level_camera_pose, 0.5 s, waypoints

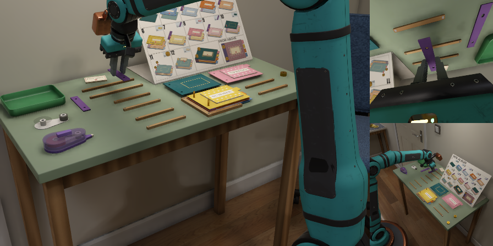R -203 466 1243, -21 93 30, -83 0 -56, 21. Camera 1340, 0 46 89, 100 0 0
R449616561479593530417500444021

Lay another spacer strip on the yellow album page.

R497617541479593530417500444010
